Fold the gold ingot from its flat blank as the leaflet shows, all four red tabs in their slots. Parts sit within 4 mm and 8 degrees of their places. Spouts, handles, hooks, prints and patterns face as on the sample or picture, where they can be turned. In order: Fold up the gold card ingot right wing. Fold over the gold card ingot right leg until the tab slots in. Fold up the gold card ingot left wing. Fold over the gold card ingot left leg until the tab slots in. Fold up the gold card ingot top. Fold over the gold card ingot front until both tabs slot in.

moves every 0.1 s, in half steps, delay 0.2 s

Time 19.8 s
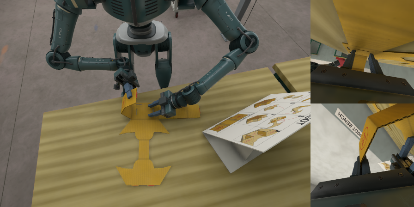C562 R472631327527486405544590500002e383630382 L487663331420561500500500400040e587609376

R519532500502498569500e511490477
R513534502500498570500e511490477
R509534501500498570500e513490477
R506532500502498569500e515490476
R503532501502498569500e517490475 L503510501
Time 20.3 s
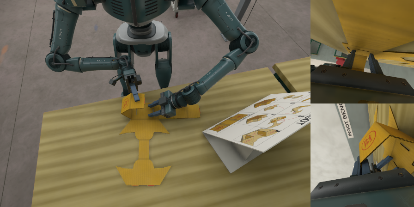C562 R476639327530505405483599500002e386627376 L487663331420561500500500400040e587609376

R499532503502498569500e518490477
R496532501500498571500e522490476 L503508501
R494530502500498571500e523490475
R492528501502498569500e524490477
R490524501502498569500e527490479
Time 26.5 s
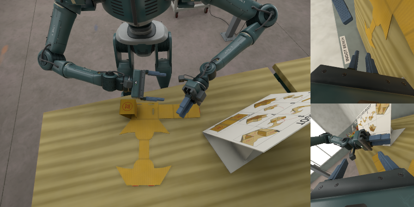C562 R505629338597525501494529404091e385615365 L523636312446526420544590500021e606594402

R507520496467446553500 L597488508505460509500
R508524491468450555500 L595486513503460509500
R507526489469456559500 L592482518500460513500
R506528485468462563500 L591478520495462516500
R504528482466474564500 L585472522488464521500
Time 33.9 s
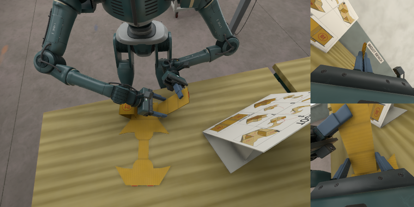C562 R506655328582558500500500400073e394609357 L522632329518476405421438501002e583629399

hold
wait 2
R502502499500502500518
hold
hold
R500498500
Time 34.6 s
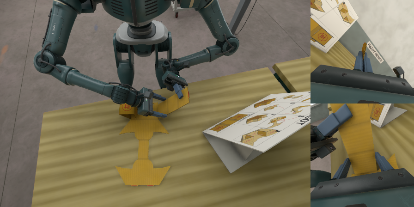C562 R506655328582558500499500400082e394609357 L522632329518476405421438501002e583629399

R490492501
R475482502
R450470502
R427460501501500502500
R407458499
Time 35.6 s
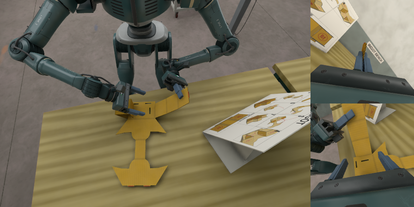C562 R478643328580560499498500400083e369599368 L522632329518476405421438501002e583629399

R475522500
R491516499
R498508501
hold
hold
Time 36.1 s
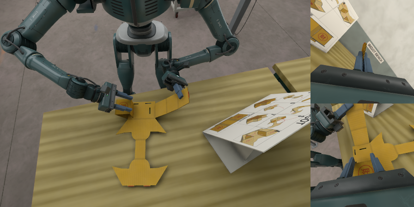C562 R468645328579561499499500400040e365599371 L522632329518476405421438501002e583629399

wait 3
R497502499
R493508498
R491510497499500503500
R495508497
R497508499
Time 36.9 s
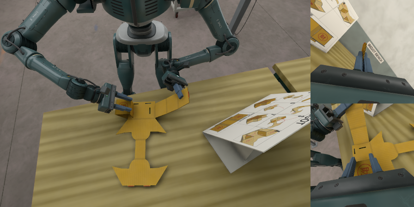C562 R467647328579562499499500400040e365600372 L522632329518476405421438501002e583629399

R500508500
R500506500
hold
hold
L494494500501498491500
R501506502 L483486499501498478500
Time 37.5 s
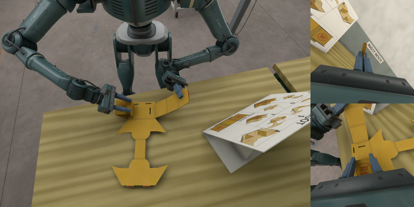C562 R467648328579562499499500400040e365600372 L522632329518475405421438501002e583629399

R501508502 L470480499501498466500
L461478498502498455500
R500508500 L451480497503498446500e486500477
L446484497503498440500e483500474
L446490497502498436500e486502477
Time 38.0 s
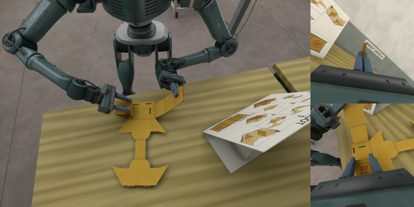C562 R467648328579562499499500400040e365600372 L515627329511471405407463501002e581629396

L449496498501498434500e489500480
R500508500 L454500496501498434500e492496482
L459506497503498432500e496494482
L463510495502498430500e499494484
L465512495502496430500e497492484
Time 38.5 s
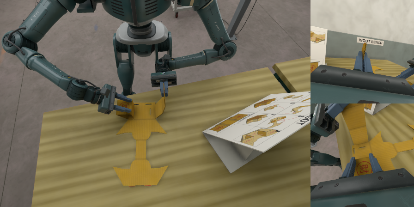C562 R467648327579561499499500400040e365600372 L501625329493470405402520501002e579629391

L467514496502496430500e497492484
L467518496503498432500e496492482
R499508503 L472522497503498432500e497492484
L473524496502498430500e494492483
L475526496502496430500e494494481
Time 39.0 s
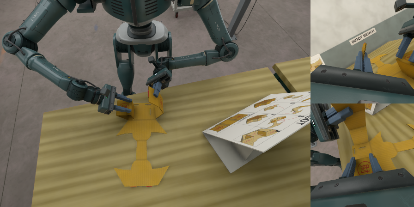C562 R467648327579561499499500400040e365600372 L492629329476479405433574501002e578626386

L479528494502496430500e491494480
R500510500 L482530496502498430500e489494478
R500508500 L484530497502498430500e489494478
L489530497502498430500e486494477
L491532497500498430500e484492476
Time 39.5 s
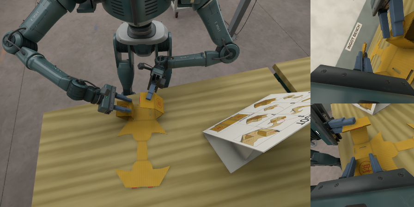C562 R467648327579561499499499400040e365600372 L486636329468498405490599501002e577624381

L495532497500498429500e481494475
L499530498500498429500e479494475
R499510503 L501528497500500429500e477494476
L503528497500500429500e475494475
R498508501 L506528498498500429500e472496473
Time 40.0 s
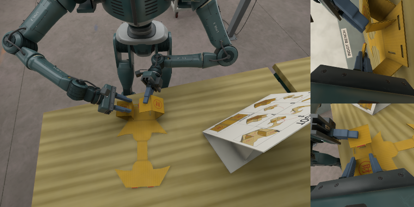C562 R467648327579561499499499400040e365600372 L484644329473517405551586501002e572622375

L508526497498500429500e470496474
L510522499498500431500e467496475
R501510502 L510518499497500434500e465496478
L508516499497500440500e466498480
R499508503 L506512500498500448500
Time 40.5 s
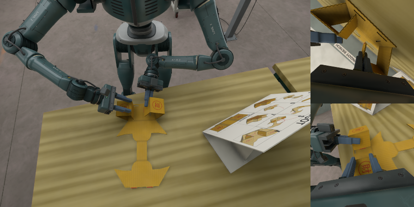C562 R467648327579561499499499400040e365600372 L486651329488531406592538501002e564621368

L506508498495500460500
L504506499494500470500
R501510502 L504504499495500485500
L502504499
hold
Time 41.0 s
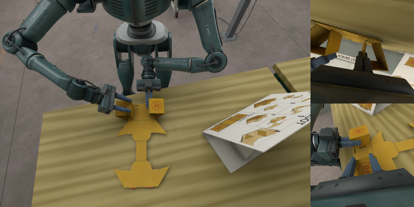C562 R467648327579561498499499400040e365600372 L487654329500532405600501500002e559620365

R499510503 L500502500
hold
R499508503 L500500500495502497500
hold
hold
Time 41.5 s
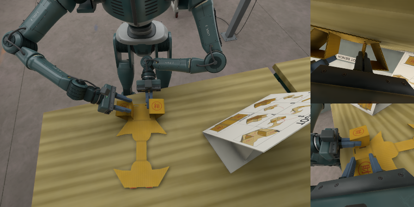C562 R467648327579561498499499400040e365600372 L488655329500532405600501500002e559621365

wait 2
L498498501
L497502499
L498506501
L500510500
L500510500
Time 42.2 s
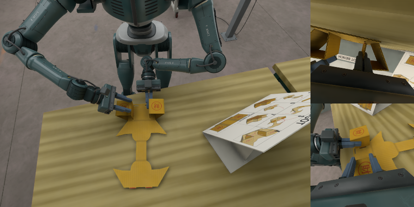C562 R467648327579561498499499400040e365600372 L487656329500532405600500500002e559621365

L500510500
L500514500
L500514500
L500500500
R500510500
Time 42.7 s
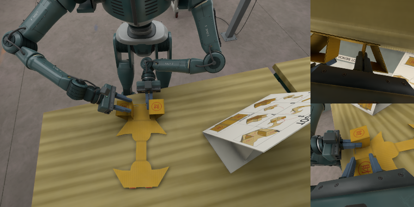C562 R467648328579561498499499400040e365600372 L487657329500531405600500500002e558621366

hold
hold
hold
hold
L500500500500500500518
hold
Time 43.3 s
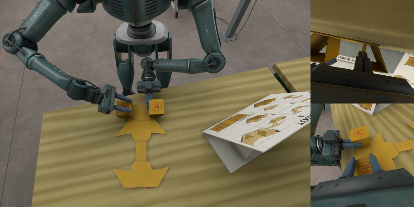C562 R467648327579561498499499400040e365600372 L487657329500532405600500500002e558621366

hold
hold
L498500501
R498496501 L499500522
R496480501 L499500547501500502500
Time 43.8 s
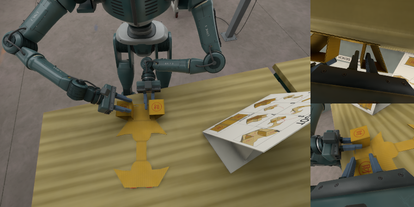C562 R467648327579561499499499400040e365600372 L487657329500532405600500500020e558622366

R493458498501504497500 L497492566507506508500
R485446494504510494500 L493484574518514517500
R483452493516516492500 L491478562536510526500
R481464494529520492487 L491474543552502531500
R482474496536522494500 L492462520560492535500e525482498
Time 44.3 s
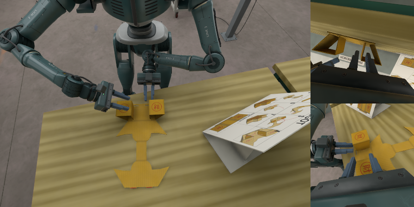C562 R465640327580560497494502400040e362596374 L486655344491540409599509494020e562623369

R479476494537524496500 L491450503561484537539
R477478495537524498500 L490444482555478539500
R475482494539524498500 L489448468553472539500
R475484494539524496500 L488456458551466538500
R475486494537524496500 L488466451550462536500
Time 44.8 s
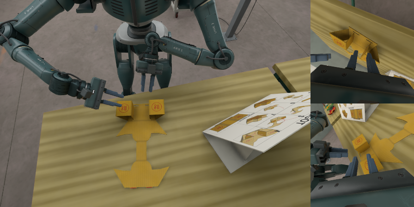C562 R459633326582557499474535410027e359593376 L484642345480576438590539519035e566620368

R475488494537524496500 L487478449547458535500
R475488494537522498500 L489486449547456535500
R475490494539522498500 L488492451547454535500
R472490492539524496500 L488494451547452535500
R472492492539524496500 L488496451546448531500
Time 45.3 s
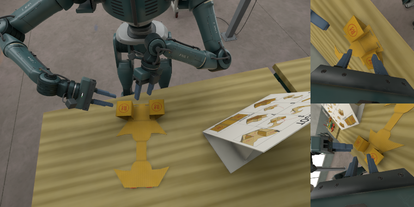C562 R453629324584555500459563435027e356590379 L481635331471590467559544567059e561621366

R474492492539522496500 L489498449545446529500
R475494489539522496500 L489500449544444525500
R477494487539524496500 L489502447542442524500
R478494484538524494500e496488501 L491504446540440518500
R478496484538522494500 L493508446540438512500
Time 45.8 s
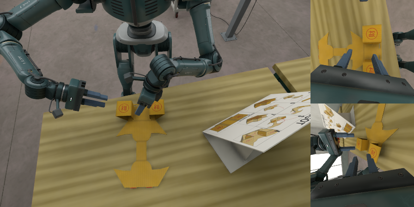C562 R445627321586551501451583471027e354589381 L478635318456589488508517598059e551623365

R479498480538522494500 L493512446540436506500
R482498478540522493500 L493516446539436502500
R486500477540520493500 L495520447536434494500
R490502476540520493500 L498526450536434488500
R494504475539518491500 L498532454534434482500
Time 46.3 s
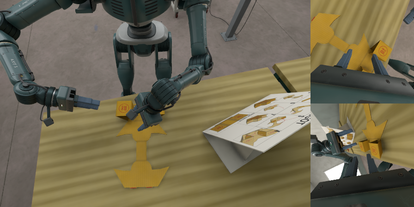C562 R440626316589545499455588513027e355588380 L476638303454589494452480585059e540620360

R496506474541518491500 L499538460530434475500
R500506475541516491500 L502544468526436470500
R502506474541516489500 L506548473522436465500
R503508476539514489500 L508548480517440463500
R503508478535512491500 L506546487511448463500
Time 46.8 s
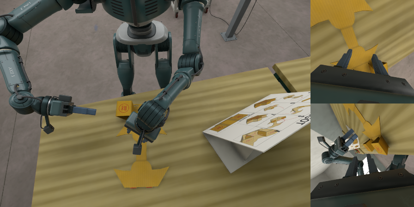C562 R439627310593538500468579551027e358590375 L476648292475597499409477535059e526611354

R505504484527510493500 L506544494506462473500
R504504488522508495500 L505540496503478482500
R502502493 L504526499501490491500
R501500497504502499500
hold
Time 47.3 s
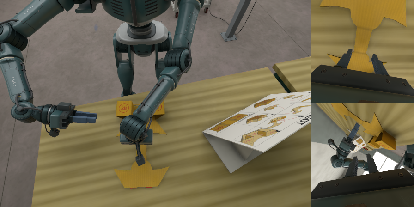C562 R440629305595531500479565573027e362592372 L478659289499600503400499499059e516604352

R500500500
hold
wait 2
R501502497506500498500 L503508495498500501500
R504502492513502496500 L506516492497500499500
R506504487521506493500 L506522492497498499500
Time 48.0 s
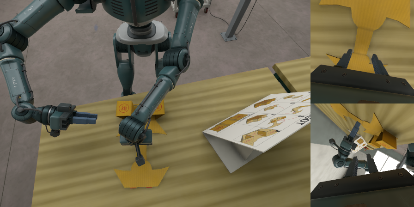C562 R440629305595530500480564574027e362592372 L478659289499600502400499499059e516604352

R507506483527508493500 L502520493496498499500
R507506483531508492500 L501518497
R509504482532508489500 L501516497
R509506482532510489500 L502514499
R511506482532508489500 L500510500500502500480
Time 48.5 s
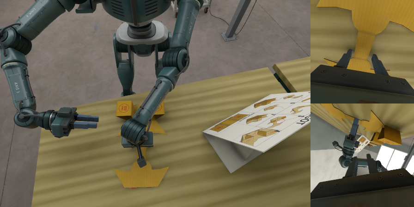C562 R441630301597524501488547588027e366595368 L479665287500600500400500498059e515605353

R511506482532508489500
R510508480532508489500
R511508482532508487500
R513508481532506487500
R513506481530506488500
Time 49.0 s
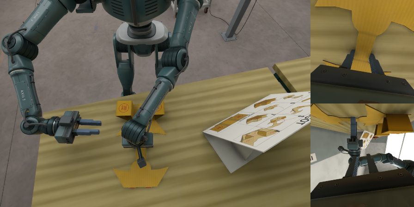C562 R444631296599513499499519598027e372599364 L478665287500600499400500499043e515605353

R513506483530506488500 L504506501500498500495
R514508485532506487500 L504502501493498498500
R514508485532506487500 L503496503487500498500
R516508486532506487500 L504488505476500497500
R515508487532506487500 L503480509468500498500
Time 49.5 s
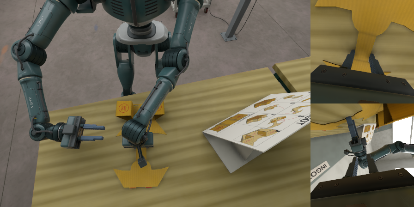C562 R448633292600502496505490599027e379603361 L479665287500600496400500498043e518609354

R516508486531504486500 L502476512464500499500
R516506486531504486500 L500476513464500499500
R517508488531504486500 L499476511463500497500
R516508491531504486500 L500474513461500498500
R518508492531502486500 L501474515462500500500
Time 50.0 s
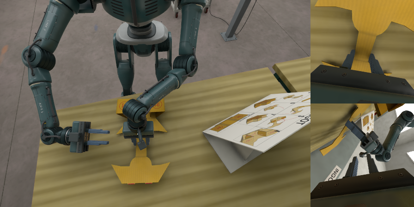C562 R452635288599492490506462592027e385608360 L479660290501594467400500498043e530623362

R518506492529502486500 L501476515462500500500
R516508492527502485500 L501476515463500497500
R513508494525502486500 L501478515465500497500
R511506496520502489500 L499482511472500499500
R509504497515502493500 L499488509479500501500
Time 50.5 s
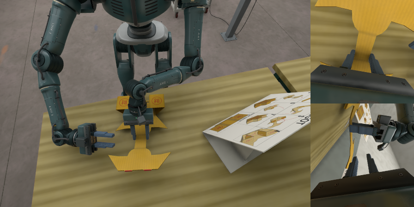C562 R456637286597482485501438578027e391612359 L479653295501578437400500498043e539631370

L499494504489500499500
hold
hold
hold
hold
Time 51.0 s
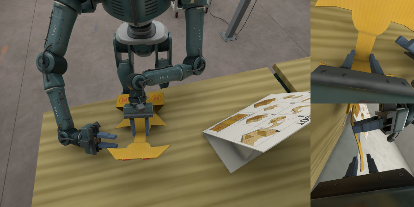C562 R458638286596479482499432573027e392613360 L479650296501570428400500498043e540632372

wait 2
R511498494502498499500
R525498487502498499495
R539498483504500501500
R545496483504500501495
R544494486503500501495
R541492491
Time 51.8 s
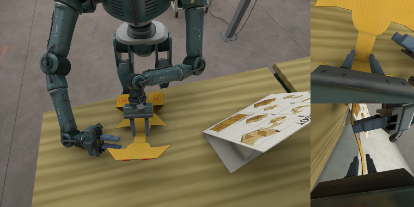C562 R464638283596479482498430571021e399613357 L479650296501570428400500498043e540632372

R531494492500500500495
R523496494
R514498498500500500497
hold
hold
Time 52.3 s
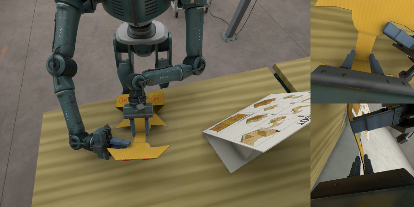C562 R472636281596479483498430571008e405613355 L479650296501570428400500498043e540632372

R497500499500502500497
hold
R500500500500500500497
hold
hold
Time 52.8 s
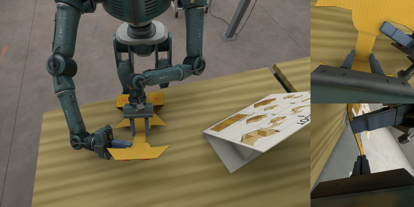C562 R473636281596479482498430571002e404613355 L478650296501569428400500498043e540632372

R500500500500500500505
hold
hold
hold
hold
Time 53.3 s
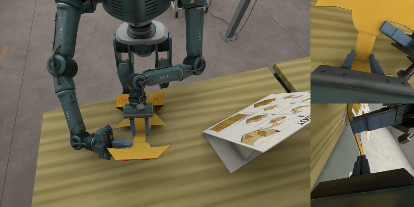C562 R473636281596479482498430571002e404613355 L479650296501569428400500498043e541632372

L502500499500500500516
hold
R498500501
hold
L499488504e502494493
L500468513e503490489
L502450520504502507500
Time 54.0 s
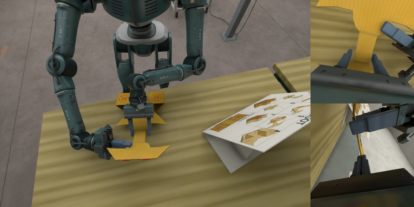C562 R472636281596480482498430571002e404613355 L479650296501570428400500498059e541632371

L504442530511508522500
L506442538518514536500
L506450544524520547500
L512458549526522553460
L518466553526522553460
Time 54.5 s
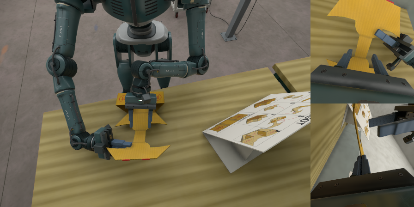C562 R473636281596480482498430571002e404613355 L480637304483575436402481505059e547632373

L521474558526522553460e555518551
L524480560526522554500
L526486561526522554500
L526492565526522554500
L522502566526522554500
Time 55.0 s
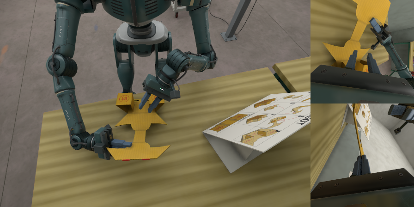C562 R473636281596480482498430571002e404612355 L486629319436567461425436513021e560638388

L518510566526522554500
L511520559525522551500
L502526552522520547500
L497528541518516536500
L496530531511510522500
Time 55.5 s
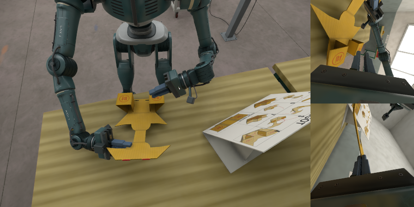C562 R473636281596480482498430571002e404612355 L491631335407534489465407505013e563644408

L494524521506504511500
L497516509
hold
hold
hold
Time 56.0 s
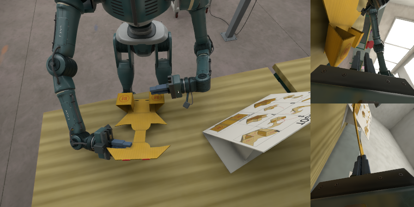C562 R472636281596480482498430571002e404612355 L490637341402521497479402500013e561645413

hold
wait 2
L499506498
L499518492500502500500
L500528487
L500530487500502500500
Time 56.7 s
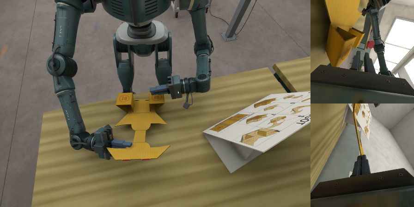C562 R473636281596480482498430571002e404612355 L490639340402521497479402499013e560645412

L498524488
L499518485
L498514482
L498510475
L500508475
